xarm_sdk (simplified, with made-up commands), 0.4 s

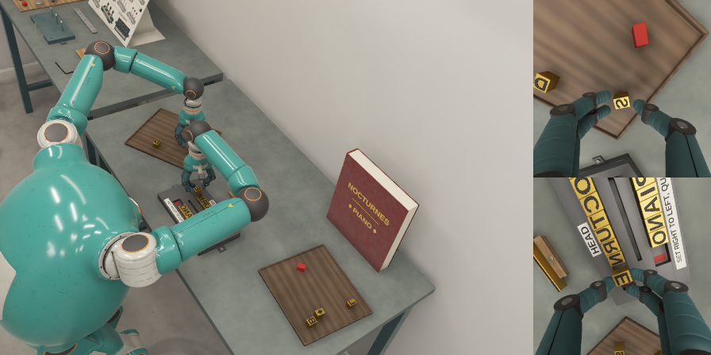R 426 57 65, 1 0 -100, -93 36 -1, 16, tips 0 -18 145, 12 18 147, -12 12 146. L 527 264 49, 0 1 -100, 86 -51 0, 30, tips 0 24 146, 12 -23 147, -12 -23 147. Base. Camera -229 -929 1336, 49 51 -71, 79 -59 12
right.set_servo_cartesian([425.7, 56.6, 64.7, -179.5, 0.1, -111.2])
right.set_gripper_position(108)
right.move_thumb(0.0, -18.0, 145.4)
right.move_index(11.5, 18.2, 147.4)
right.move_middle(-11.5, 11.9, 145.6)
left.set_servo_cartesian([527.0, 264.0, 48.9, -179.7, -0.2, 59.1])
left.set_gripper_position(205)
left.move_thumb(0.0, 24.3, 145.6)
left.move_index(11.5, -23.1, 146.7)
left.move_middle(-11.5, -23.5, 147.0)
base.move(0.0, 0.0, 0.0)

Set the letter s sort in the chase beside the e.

right.set_servo_cartesian([427.5, 55.8, 49.9, -179.5, 0.0, -111.2])
right.set_gripper_position(4)
right.move_thumb(0.0, -10.5, 143.3)
right.move_index(11.5, 8.6, 144.3)
right.move_middle(-11.5, 9.5, 144.7)
left.set_servo_cartesian([527.0, 263.4, 38.8, -179.7, -0.2, 57.1])
left.set_gripper_position(208)
left.move_thumb(0.0, 24.6, 145.7)
left.move_index(11.5, -23.6, 146.9)
left.move_middle(-11.5, -23.6, 147.1)
base.move(0.0, 0.1, 0.0)
